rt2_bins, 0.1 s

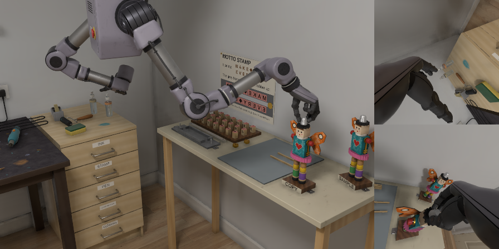R 587 -402 1079, 0 1 -100, 95 -30 0, 15, tips 14 31 124, 22 59 125, 5 62 125, -12 43 56, -28 40 50. L 23 483 1012, -69 59 -42, -71 -66 24, 96, tips 15 12 123, 26 -105 124, 5 -106 125, -16 -106 122, -40 -102 103. Base. Camera -281 -1641 1643, 30 88 -37, 94 -33 -3

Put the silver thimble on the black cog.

0 128 127 128 127 128 90 254 128 128 128 128 128 128 128 128 128 128 128 128 128 128 128 128 128 128 128 128 128 0 128 128 128 128 128 128 128 128 128 128 128 128 128 128 128 128 128 128
